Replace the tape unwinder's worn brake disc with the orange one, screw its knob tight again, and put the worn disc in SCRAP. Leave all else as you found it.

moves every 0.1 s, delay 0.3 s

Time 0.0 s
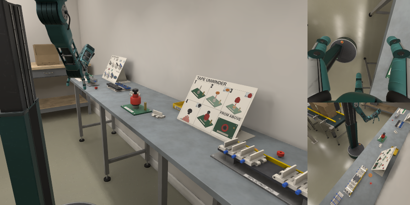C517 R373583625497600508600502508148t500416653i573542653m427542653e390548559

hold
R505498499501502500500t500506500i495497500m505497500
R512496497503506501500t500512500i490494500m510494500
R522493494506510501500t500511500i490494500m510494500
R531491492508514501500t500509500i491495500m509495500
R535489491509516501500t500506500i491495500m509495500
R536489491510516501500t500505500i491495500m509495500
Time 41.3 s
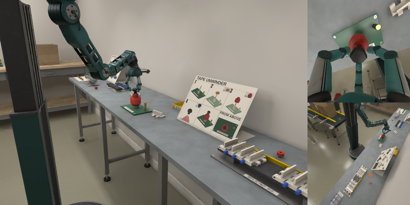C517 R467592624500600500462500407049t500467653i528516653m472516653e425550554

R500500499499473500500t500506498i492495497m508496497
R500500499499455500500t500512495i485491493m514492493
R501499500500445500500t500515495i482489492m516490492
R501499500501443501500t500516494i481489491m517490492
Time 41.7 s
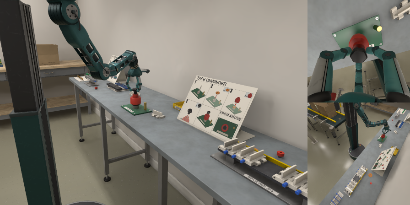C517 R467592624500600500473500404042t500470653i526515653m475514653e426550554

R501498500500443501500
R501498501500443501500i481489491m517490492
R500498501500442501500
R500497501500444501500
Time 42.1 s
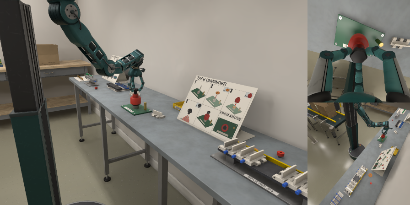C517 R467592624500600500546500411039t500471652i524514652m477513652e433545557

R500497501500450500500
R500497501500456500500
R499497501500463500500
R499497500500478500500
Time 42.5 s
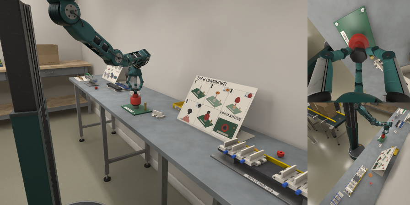C517 R467592624500600500596500471039t500471652i524514652m477513652e442532566

R499497500500491500500
hold
hold
R499499500500502499500t500510497i487491495m512493495
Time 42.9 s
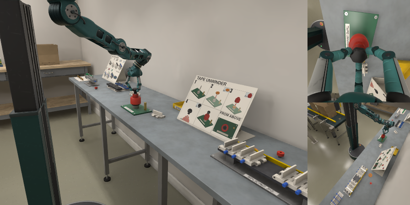C517 R467592624500600500599500513039t500472652i524514652m477513652e446518575

R499500500500503500500t500503499i496497499m504498499
R499500500500505500500t500499500i501500500m499500500
R499500501499509499500t500499500i501501500m499501500
R499500501499523499500t500498500i501501500m499501500
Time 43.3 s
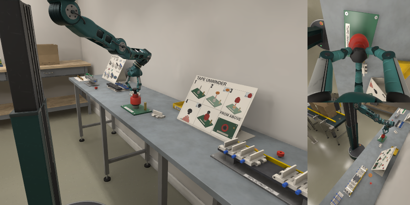C517 R467592624500600500599500513039t500471652i524514653m477514652e446518575

R500501500500537499500t500498500i502501500m499501500
R500501499500546500500t500497500m499501500
R500500499500552500500t500499500m499501499
R500500499501556500500
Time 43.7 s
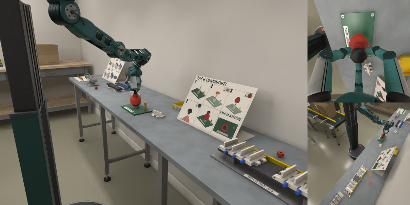C517 R467592625500600499600500490044t500469652i526515653m474515653e445522573

R499501499501557500500m498501500
R499501499500557500500i501500499
R499500500500557499500t500499500
R499500500500557499500
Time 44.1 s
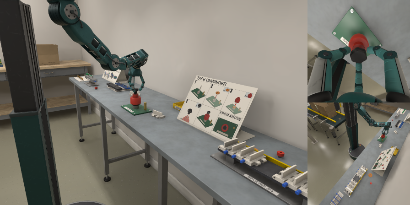C517 R467592624500600500567500426048t500468652i528516653m473516652e438538562

R499500500500557499500
R500500500500545500500
R500500501500523500500
R500500501500507499500
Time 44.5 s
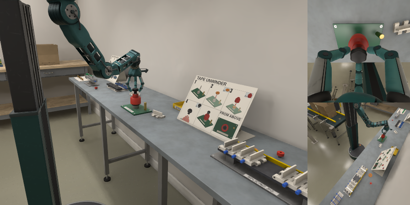C517 R467592624500600500492500400049t500467653i528516652m471517653e429548554

hold
hold
hold
hold
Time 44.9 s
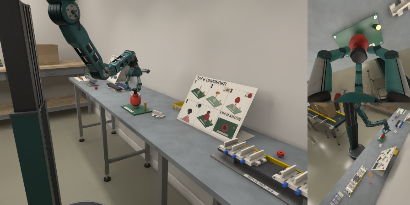C517 R467592624500600500462500408050t500467653i529516652m471517653e426550554

R500500499500499501500t500503500i498499500m503498500
R500500499500497501500t500505500i496498500m505497500
R500499500500495500500t500505500
R500499500500491500500t500505500i496498501m505497500
R500499499500473500500t500501499i499500500m502499499
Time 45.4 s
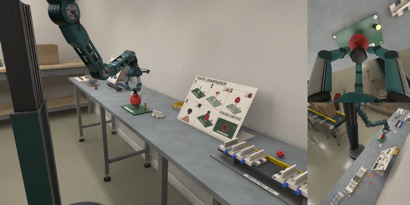C517 R467592624500600500463500407047t500468652i528516652m472516653e425550554

R500500499500455500500t500506497i493496497m509495496
R500500500500445500500t500512495i486492493m515492493
R501499500500443501500t500516494i482490491m518490491
R501498500500443501500
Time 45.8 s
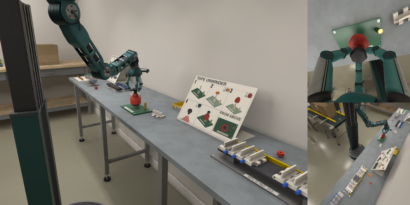C517 R467592624500600500489500401042t500470653i526515653m475514653e427549554

R500498500500443501500i484490493m517490492
R500498500501443500500
R500497500501444500500
R500497500500449500500
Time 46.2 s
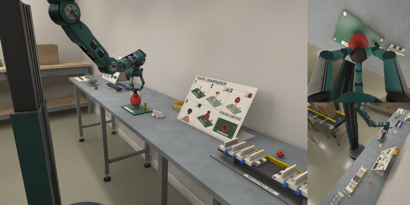C517 R467592624500600499563499423039t500471652i524514652m477513652e435542559

R500497501499455500500
R499497501500463501500
R499497500500478501500
hold
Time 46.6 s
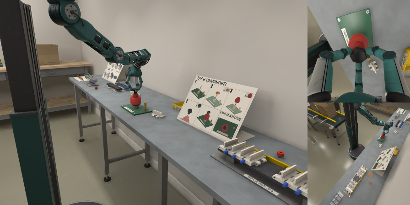C517 R467592624500600500599500487039t500471652i524514652m477513652e443529569

hold
R499499500500502499500t500513495i485491493m515491493
R499500500500503500500t500506498i493496497m507496497
R499500500500504500500t500499500i501500500m500500501
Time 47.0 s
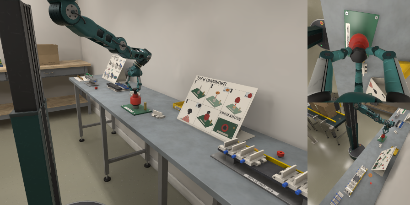C517 R467592624500600499599501514039t500471652i524514652m477513652e446516576

R499500500500509500500m499500500
R499500500500523500500t500498500i501501500m499501500
R499500499500538500500t500498500i502501500m499501499
R500501499500548500500t500498500
